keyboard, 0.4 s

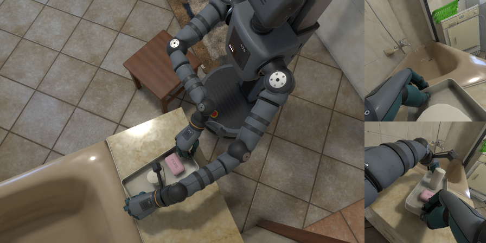R 29 967 157, 13 93 -35, -81 -10 -58, 0, tips 15 41 124, 21 53 125, 4 52 125, -12 52 121, -27 51 109. L -190 968 -10, -44 89 9, 79 34 52, 0, tips 16 -41 124, 22 -53 125, 6 -53 125, -13 -51 122, -28 -54 110. Camera 1576, 0 96 29, 100 0 0

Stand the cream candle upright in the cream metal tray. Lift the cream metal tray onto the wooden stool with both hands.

R> a15 r2 w19 L> a13 r1 w18 q1
